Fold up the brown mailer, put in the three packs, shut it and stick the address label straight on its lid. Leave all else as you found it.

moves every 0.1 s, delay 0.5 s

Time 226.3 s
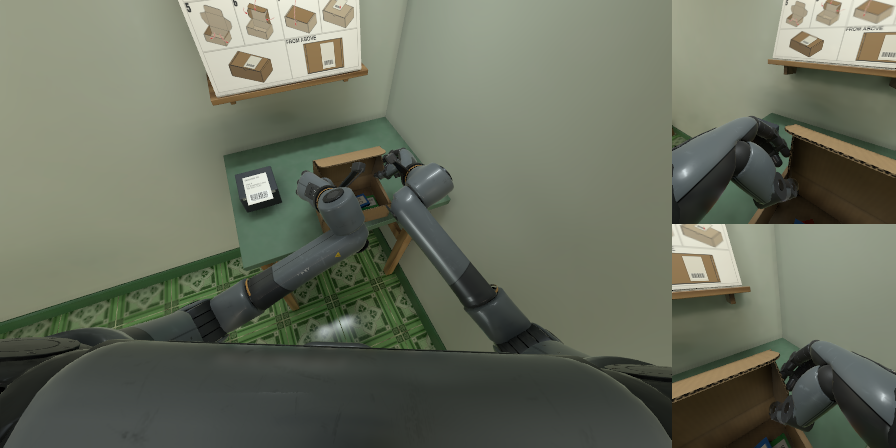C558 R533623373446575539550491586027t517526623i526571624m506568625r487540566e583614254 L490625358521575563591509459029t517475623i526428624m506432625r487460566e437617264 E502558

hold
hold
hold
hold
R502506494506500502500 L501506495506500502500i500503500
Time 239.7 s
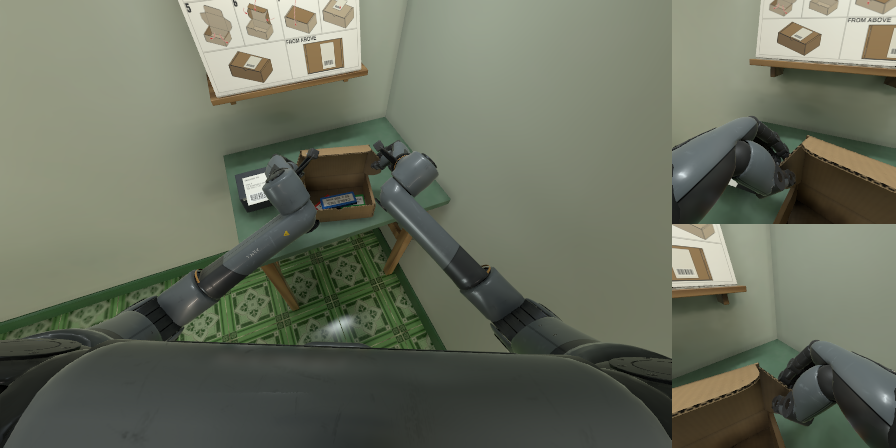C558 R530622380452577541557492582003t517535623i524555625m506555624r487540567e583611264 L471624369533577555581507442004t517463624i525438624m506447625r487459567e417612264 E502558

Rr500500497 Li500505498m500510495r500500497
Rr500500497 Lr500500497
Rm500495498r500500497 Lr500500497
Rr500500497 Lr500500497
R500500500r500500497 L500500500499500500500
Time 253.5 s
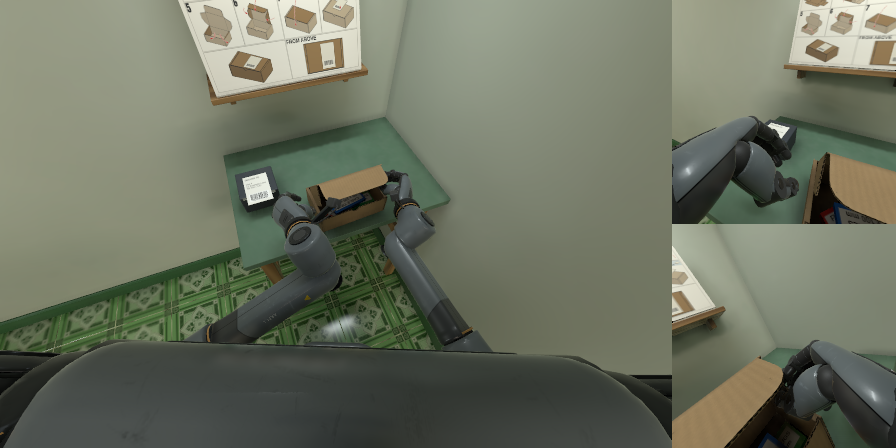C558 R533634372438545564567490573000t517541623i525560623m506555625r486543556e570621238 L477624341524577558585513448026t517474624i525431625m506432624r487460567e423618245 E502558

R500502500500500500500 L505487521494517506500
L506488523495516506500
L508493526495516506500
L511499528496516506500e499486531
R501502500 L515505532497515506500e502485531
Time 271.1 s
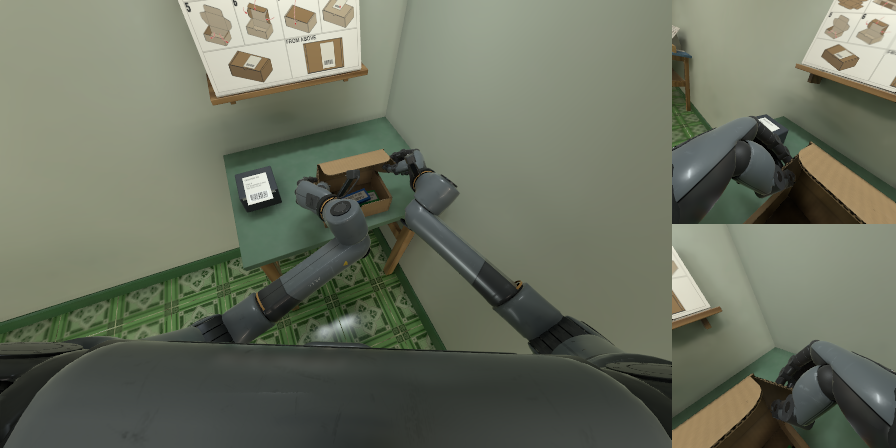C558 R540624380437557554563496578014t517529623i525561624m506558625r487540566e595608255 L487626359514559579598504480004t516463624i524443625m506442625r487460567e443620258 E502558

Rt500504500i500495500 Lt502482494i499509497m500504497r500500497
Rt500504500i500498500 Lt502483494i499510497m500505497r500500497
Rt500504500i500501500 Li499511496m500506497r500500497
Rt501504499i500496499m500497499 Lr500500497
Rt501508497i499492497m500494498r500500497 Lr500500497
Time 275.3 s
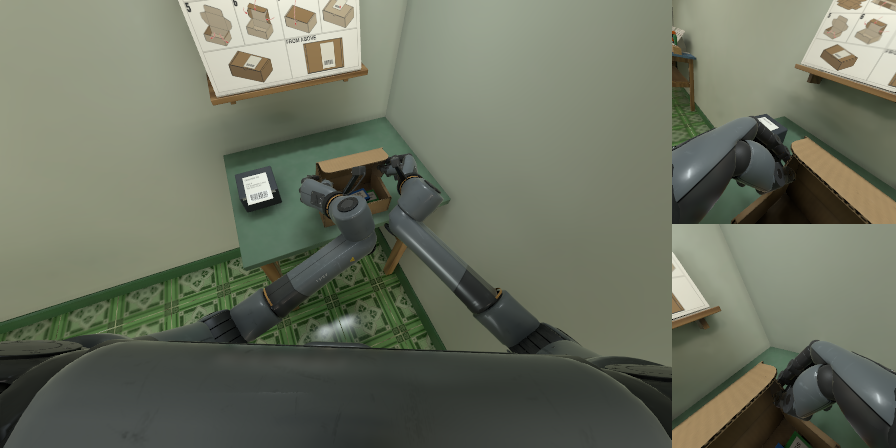C558 R534624377442557559570497571002t518539623i525561627m506555624r486543556e588613253 L489626360512560579598504482002t518461624i525440626m506445625r486457557e446619260 E502558

R496509492505497502500 L508508495505503501500t497491497m500503499
R495507494t498506497m500497498 L507506497503504501500
L506502500
Rt498507498m500498500
hold
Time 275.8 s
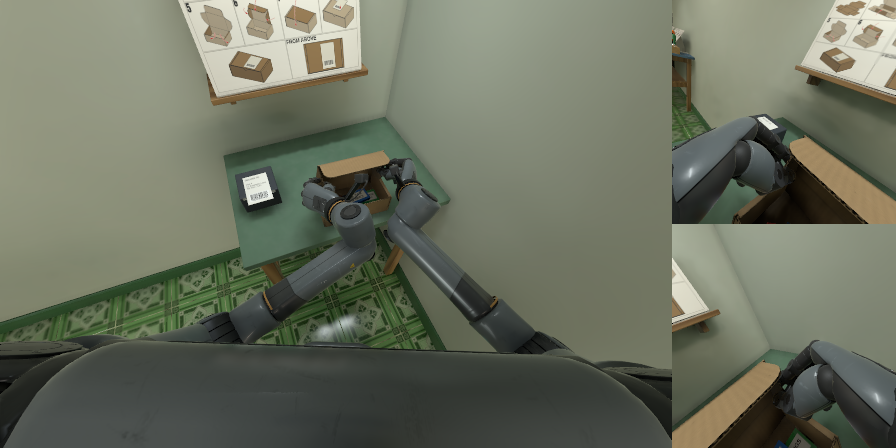C558 R535627375442551563571494570003t518539623i525562628m506555624r486543556e586614249 L490629358511555583598507483003t517462624i525439627m506445624r486457557e445619258 E502558

R495502499501498501500 L506501501
R496506497503498501500 L506505499502502500500
R497510495504497501500 L506509497504502501500
R497512494504497502500 L506511496505503501500e493500500
R497514494504498502500 L506512496504503501500
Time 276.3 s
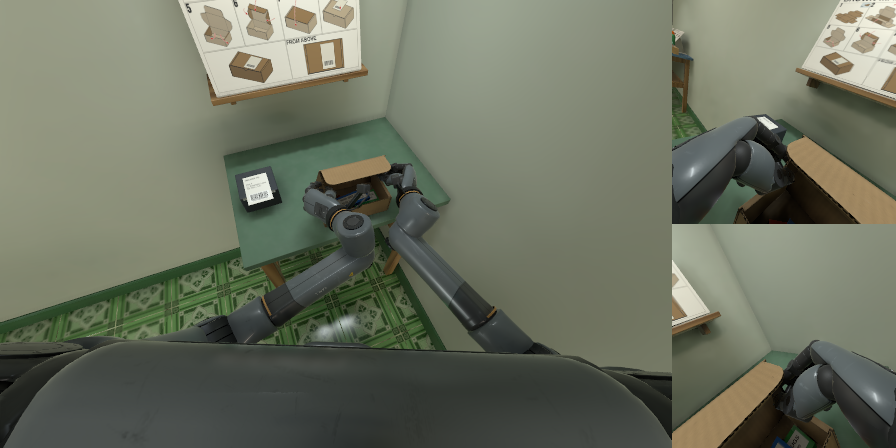C558 R535627374441549564571493570004t517538623i525562628m506554624r486543556e585615246 L491629358511553584598509482004t517462624i525439627m506445625r486457557e444620258 E502558

R497514495504498501500 L505513497503503501500
R497515496503498501500 L505514497503503501500
R497515497503498501500e486505491 L504514498502502501500
R497515497502498501500e486504492 L504513498502502501500
R497511498t501508497m500498499e490502495 L504508500t501489496m500501499
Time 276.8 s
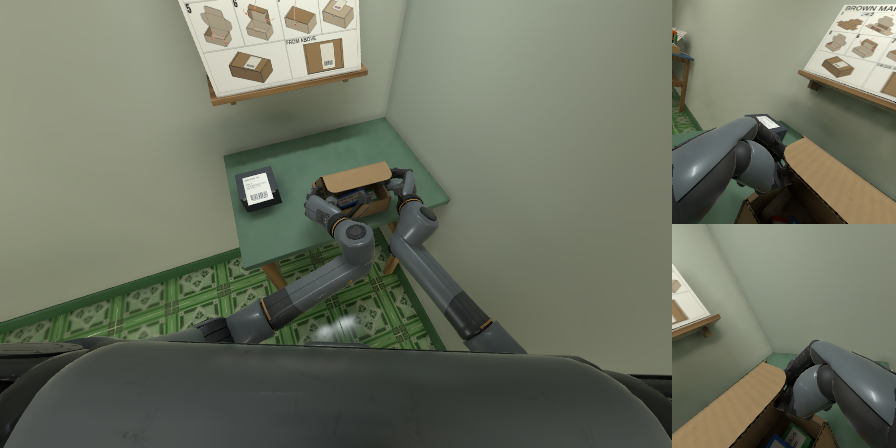C558 R536631372440543567571490570004t516538624i525562628m506554624r486543556e579618240 L491633355510547588598512483004t515462624i525439627m506446624r486457557e442620257 E502558

R496506499 L503504501
hold
hold
R496503500t501506498i499487496m500499499 Lt501492498i499511497m500501500
R497503500t500502500i500496499m500500499 L502500502t500497499i500504499m500501500
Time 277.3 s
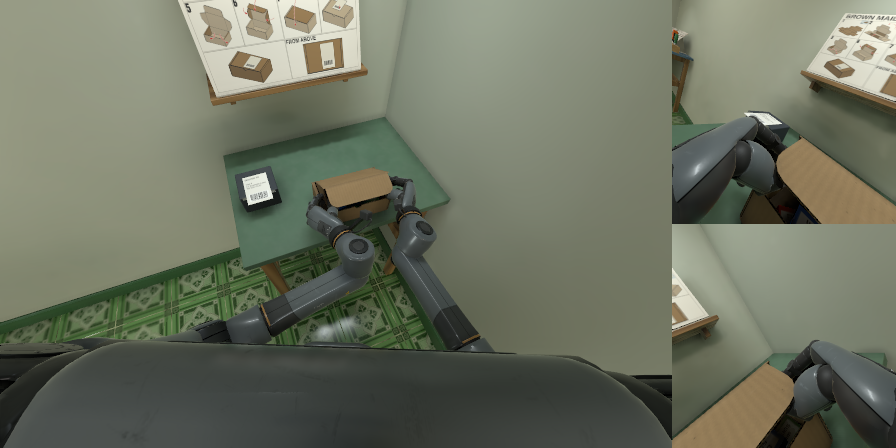C558 R537637370439538569571488569003t516537623i525561628m506554624r486543556e571621235 L492639353509543590597515483004t515463624i525439627m506446624r486457557e442620256 E502558

Rt500499500i500501500m500501500 L501500501t500501500i500499500m500499500
R498503501i500501500m500502501 L500500501i500499500m500498500
R500502501t499498500i500501500m500502501 Lt500502500i500499500m500497500
R501501501t499497500i500501499m500503500 L499501501t500503500i500499499m500497500
R502500501t500494500i500504499m500506500r500499502 L498500500t500506500i500496499m500494500r500501501
R502500500t500489500i501513498m500511501r500499505 L499499498t501510500i501491498m500489500r500501505
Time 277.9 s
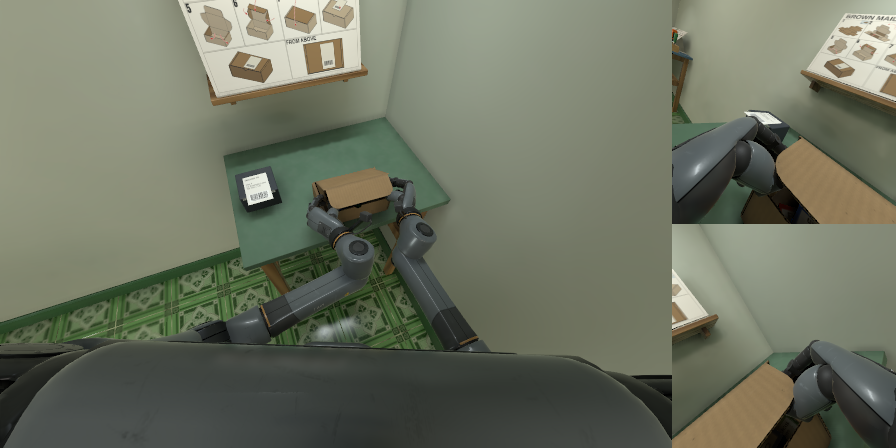C558 R537637370439538569571488570004t517537624i525562628m506554623r486543556e571621234 L492639353510543590597514483005t515463624i525438627m506446624r486457557e441620256 E502558

R504498493t501489500i501511496m500512501r500499505 L501498492t501510500i501491498m500489501r500503507
R508496487t501494500i501506496r500499505 L502496485i501495498r500502507
R511495483i500498499r500499505 L502495480i500500499
R513494482i500496501r500499505 L501494478i500503500r500500503
R516494481i500495501 L498494476m500499500
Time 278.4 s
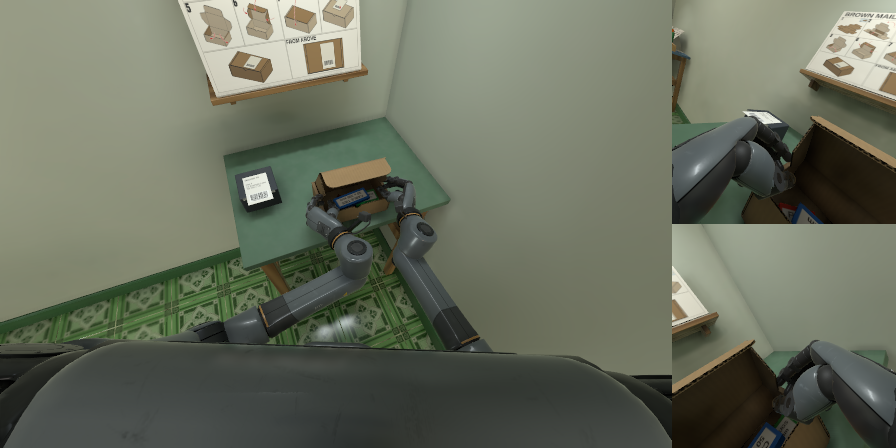C558 R537637370438539568570488570015t516532624i525567627m506559624r487542557e572620234 L492639353511543589597514481015t515468624i525433626m506440624r486458557e441620255 E502558

R517494482e517492482 L497494476i500502501
R511496489e513494489 L498496484
Re504498497 Li500501500
hold
R500500501
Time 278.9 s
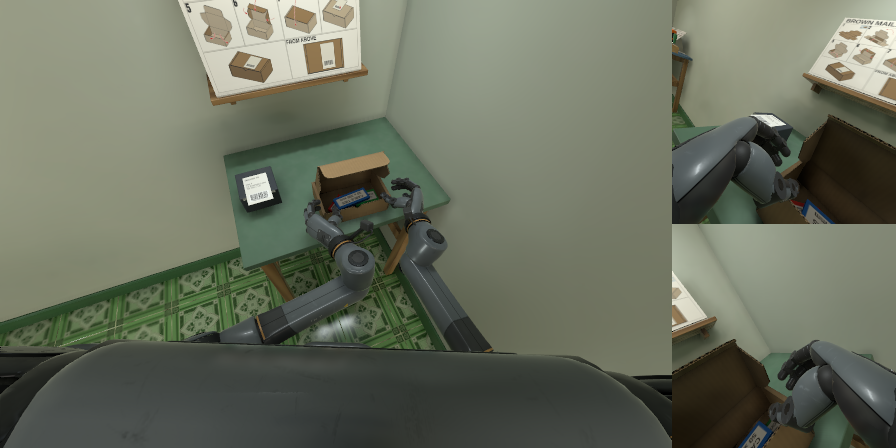C558 R542635362438539568570488570031t517524624i526572624m506570625r487541566e578618226 L492636344511543589597514481031t516477624i526428624m506431625r487460566e438621248 E502558

Rt500497500i500503500m500503500 L498499500499501500500t501496500i500503500m500504500
R501499500t500491500i501509500m500509500 L494496498495505503500t501494500i500504500m500506500
R502498500t500489500i501510500m500511500 L489493498490509505500t500494500i500505500m500506500e477497497
R501499500500500499500t500492500 L487491499488512506500t500495500i500505500m500505500
L488490499488513507500t500496499i500502500m500503499
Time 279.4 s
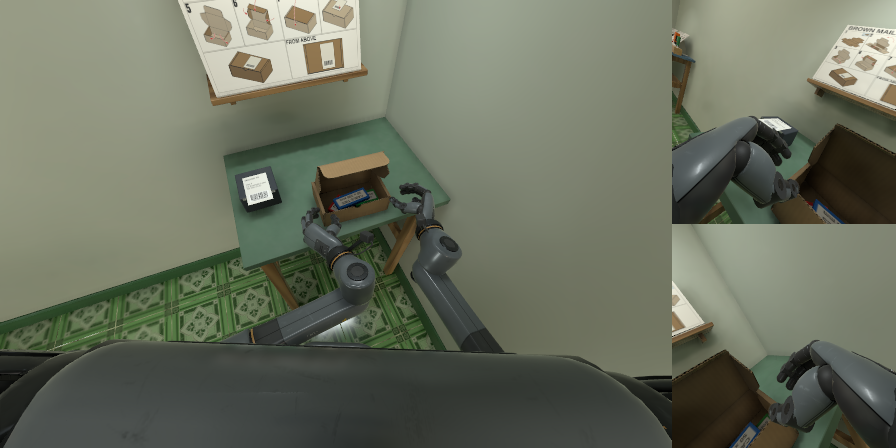C558 R546634358438539568570488570030t517524624i526570624m506570625r487541567e581617223 L492635338511543589597514481030t516477624i526430625m506430625r487460567e437621245 E502558

R500500500 L490490499488513507500t501485495i499507498m500508497r500500498
L490489499489513506500t500499500i500501500m500500499r500500501
L490490499489513506500m500498501r500500501
L490490500488513507500i500498501r500500501e480492505
L490491502489513507500t500503501
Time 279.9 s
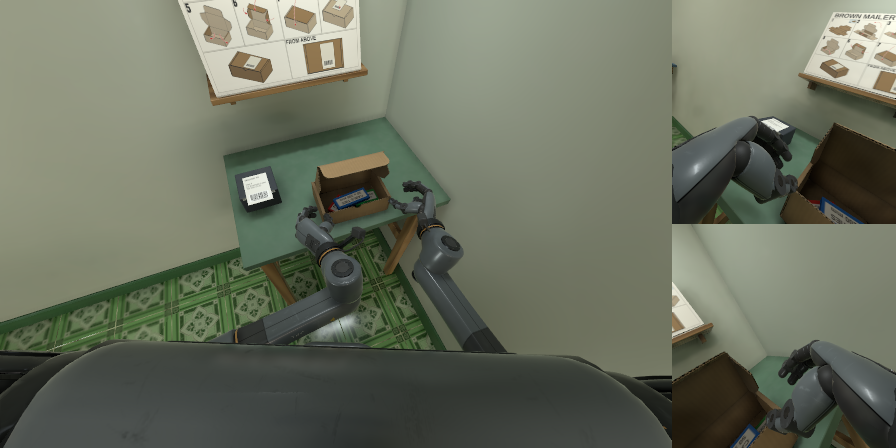C558 R547633358438540568570487570051t517513624i527580624m506581625r487541567e582616223 L487633337520557580592517465016t517470624i525436625m506437625r487460567e426620244 E502558

R500499500499500499500 L490492504490513507500
R499493498496498493500 L491493506492514507500t500501500
R498486495494497487500 L491495509494515507500
R498485493492496484500 L491497511495516508500
R497485493492495483500 L491498512495516508500e477483514
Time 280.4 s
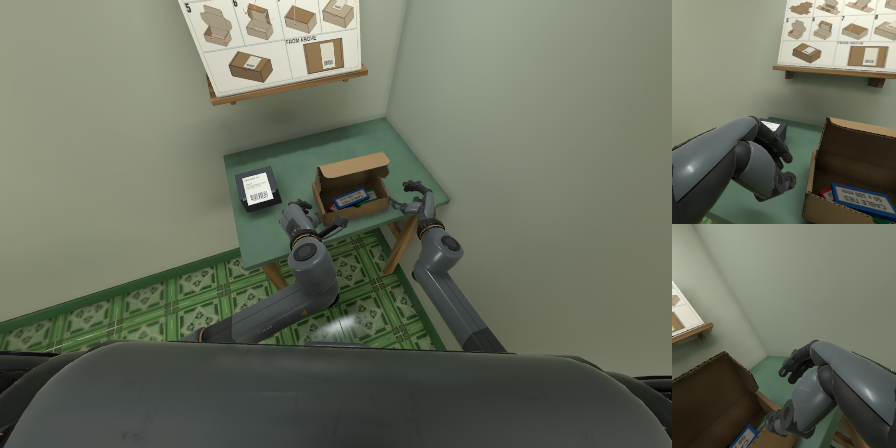C558 R547633358438540568570487570052t517513624i527580624m506581625r487541567e582616223 L482628336529576559578517440013t517467624i525438625m506438625r487460567e415616245 E502558

R496485493492494483500 L491498514496516507500e477482515
R496485493491495483500 L491498514496516507500e479481514
R496485493491495483500 L491498514496516508500
R496485494492495483500 L491498515497517508500
R495484495493494484500 L492499517497517507500
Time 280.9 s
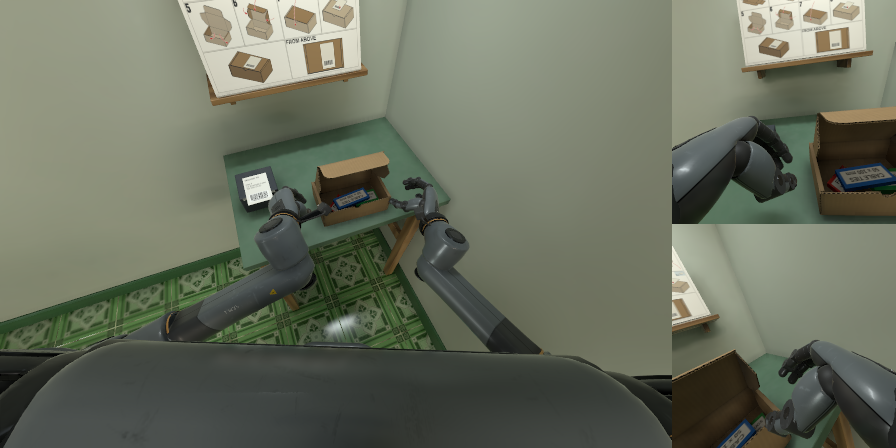C558 R546628356445557561564481575052t517513624i527580624m506581625r487541567e602605231 L477626340531587539555517418014t517469624i525438625m506438625r487460567e404609250 E502558

R493483495494493484500 L492500520497517506500
R490483496495492484500e508484526 L493501525497517505500
R488482498497491485500e505485526 L494502529497517504500
R486481500499489485500 L495504534498518502500
R485480501501488486500 L496506538499519500500
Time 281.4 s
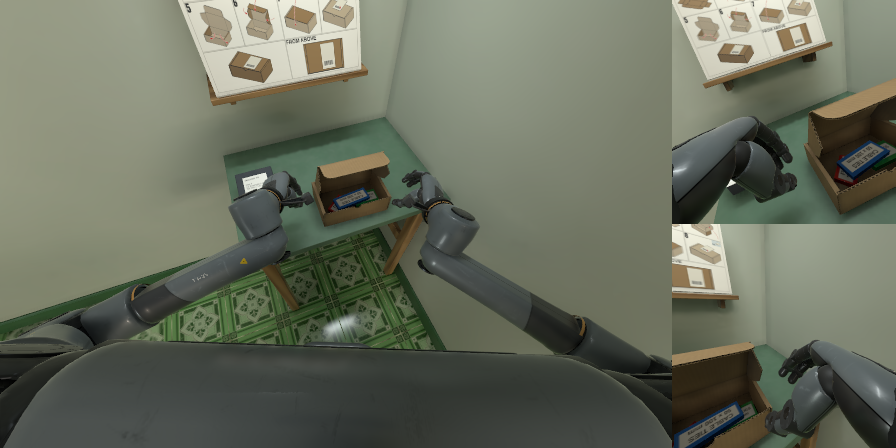C558 R544621351463582545547475584052t517513624i527581624m506581625r487541567e613594244 L472625349527594521522516404014t517469624i525438625m506438625r487460567e394598258 E502558

R484480501501487486500 L497507540499518500500
R483480501501487486500 L500507540498517499500
R482481503500487487500 L508508538497517497500
R482484506499488488500 L516510536497516495500
R481488510496488489500 L526513532495514493500
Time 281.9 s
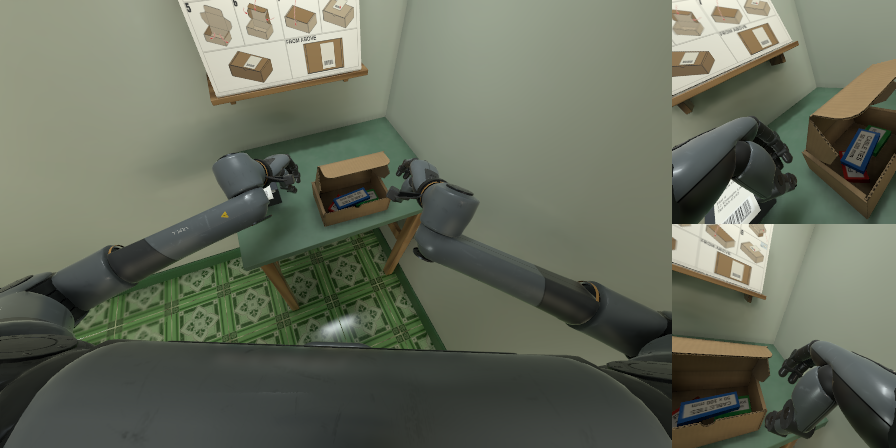C558 R539612350480591537526468591052t517513624i527581624m506581625r487541567e615586257 L469627363526596509491512401014t517469624i525438625m506438625r487460567e391587271 E502558

R479490514493488489500 L534515528493513491500
R478494517491489490500e482486538 L538515525493512490500
R477497519489491492500 L540515523493511490500
R478499519489492493500 L538517517494508492500
R480499518489492493500 L533521510496506494500
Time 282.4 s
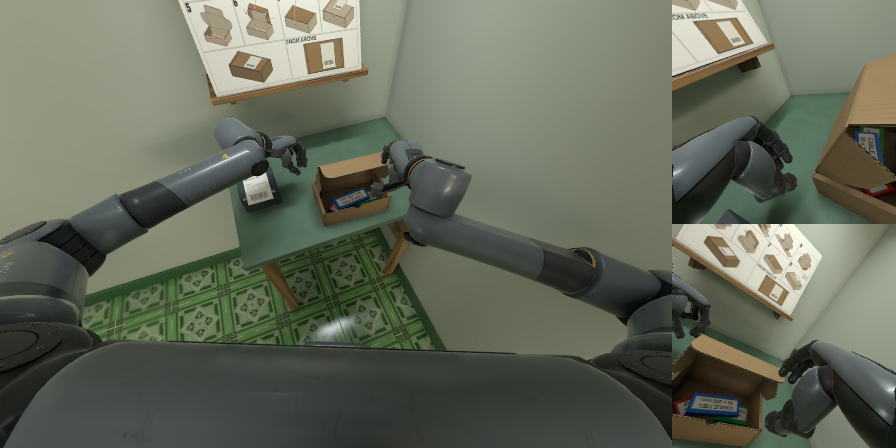C558 R530603351495594534495466594052t517513624i527581624m506581625r487541567e612581271 L473631383533594495461509408014t517469624i525438625m506438625r487460567e401579290 E502558

R480499517489492493500 L528524504497504496500
R477499518489491493500 L524526497
R476502519488491492500 L518526492
R479508517487492492500 L510516490
R484515511487495492500 L505506490
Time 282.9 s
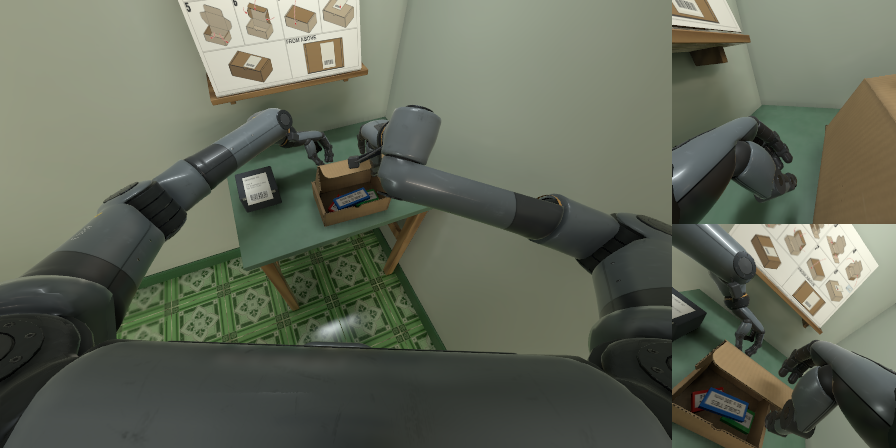C558 R519601360507598516474486595052t517513624i527581624m506581625r487541567e600575290 L493640394546585476445506417014t517469624i525438625m506438625r487460567e431580305 E502558

R492521504486499493500 L502501493500500500500
R499521499487501493500
R502512499493501496500
hold
hold
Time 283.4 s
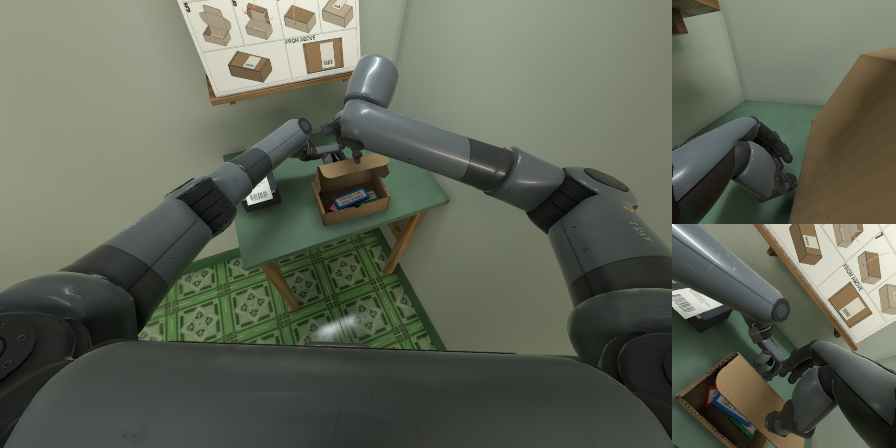C558 R508603369521598494459514590052t517513624i527581624m506581625r487541567e582569304 L504650391547584473443505418014t517468624i525438625m506438625r487460567e440583305 E502558

hold
R500500499
hold
R501504496505499503500
R503510490512498506500
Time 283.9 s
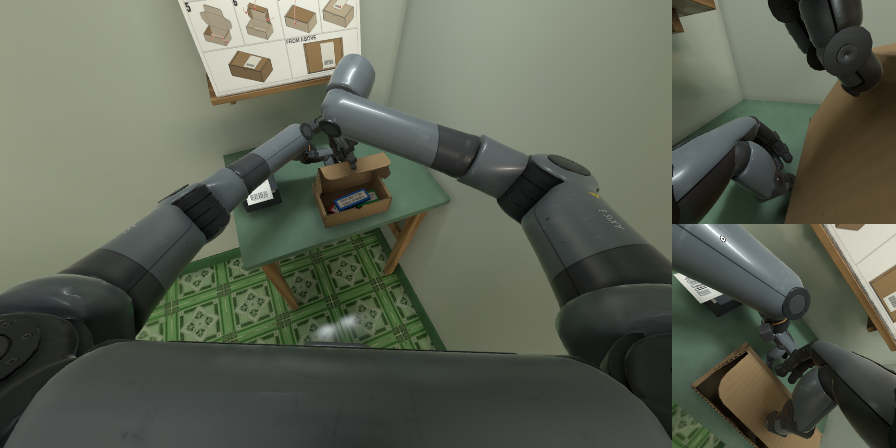C558 R507610369529594480461530587052t517513624i527581624m506581625r487541567e577568306 L504651390547584473443505418014t517468624i525438625m506438625r487460567e439584305 E502558

R504513487516497508500
R504513487517497509500e531516477
R503513490517497509500
R501514493517497508500
R501515494515497507500
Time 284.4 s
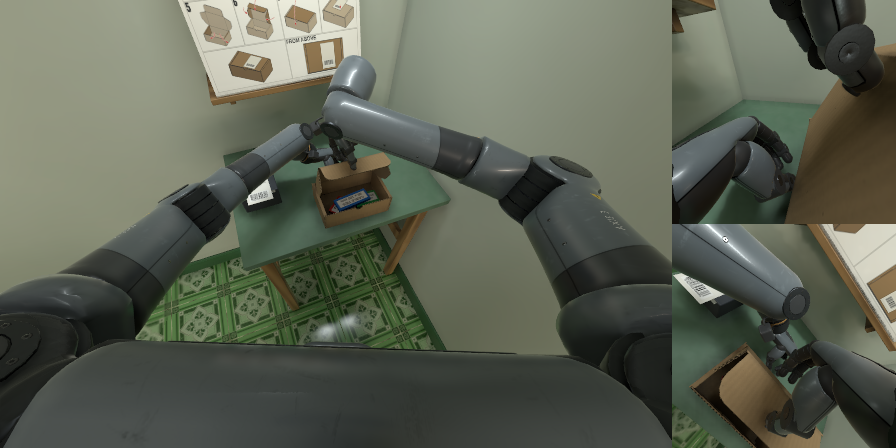C558 R507611368526595486460524588052t517513624i527581624m506581625r487541567e582571303 L504651390547584473443506418014t517468624i525438625m506438625r487460567e440584305 E502558

R501513496513497507500
R500514499508498505500
R498515503502499501500
R497515507497500498500t501502500
R496514509495501497500
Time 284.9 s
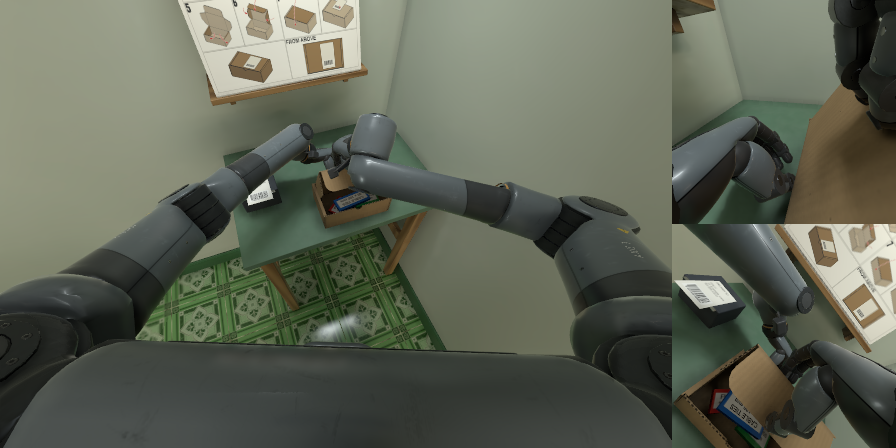C558 R508618364511598517454490588053t516511624i527581624m506581625r487541567e595581291 L504651390547584473443506418014t517468624i525438625m506438625r487460567e439584305 E502558

R496513510493502497500t501503500
R497512511492502497500
R498508508495501497500t501504500
hold
R500501501500500500500t501505500 Lt501502500
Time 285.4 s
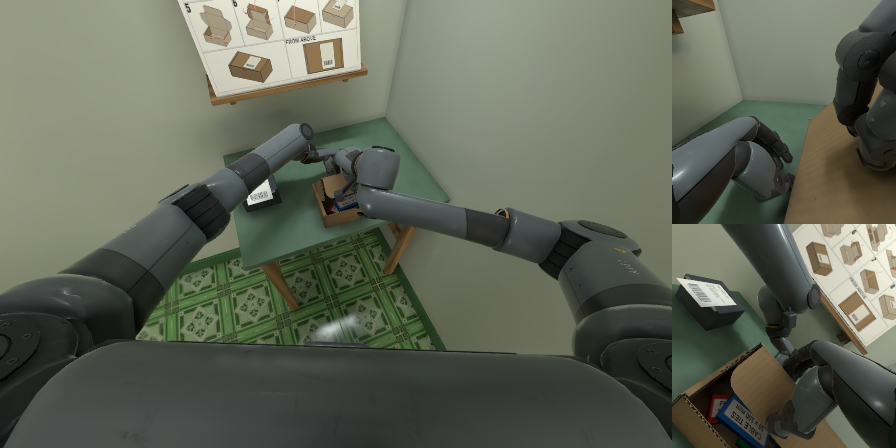C558 R507625366508597522453484587054t516511623i527581624m506581625r487541567e594584289 L504651390547584473443506418014t516468623i525438625m506438625r487460567e439584305 E502558

hold
R500501500t501506500
R501504498502499501500 Lt501502501
R503507495505499503500i500500501
R504510493506499503500 Lt501502501
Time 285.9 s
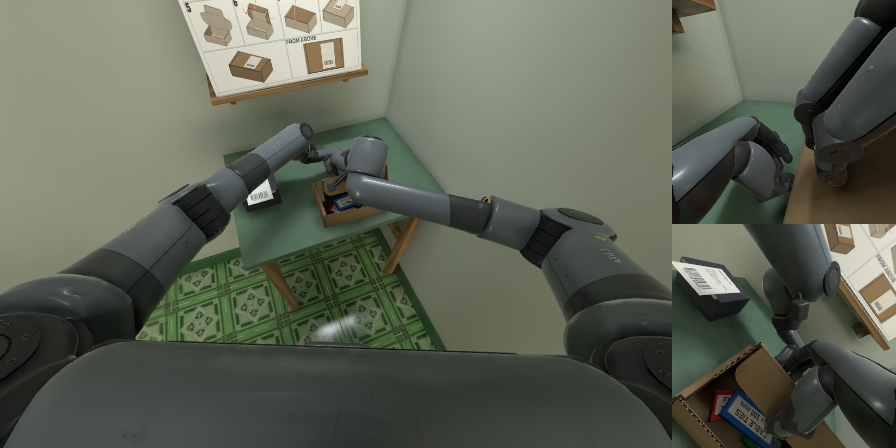C558 R506629368513598514454493588054t517510623i527581624m506581625r487541567e590583293 L504651390547584473443506418013t516468623i525438625m506438625r487460567e439584305 E502558

R504511493506499503500t500505500 Lt501503501
R503510494506499504500t500504500i500497500
R503510494505499504500i500501500
R503510493504498503500t499506500i500498500m500497500e508505489
R503510493502499503500i500496500r500500498
